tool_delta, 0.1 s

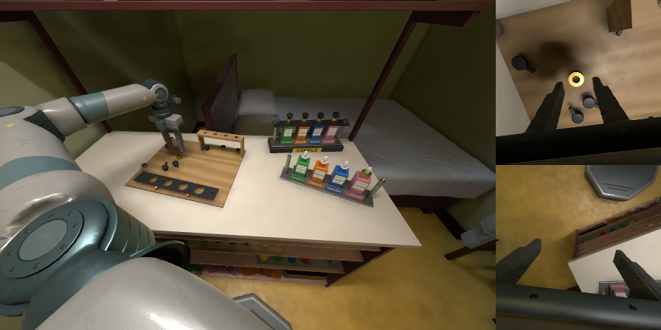R 450 295 78, 0 100 0, -83 0 56, 128. L -334 483 612, 0 100 -1, 95 0 -30, 50. Base. Head 34 44. Camera 554, 0 70 72, 100 0 0

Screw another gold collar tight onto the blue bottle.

R500500500 L500493513500501492500 B500500500
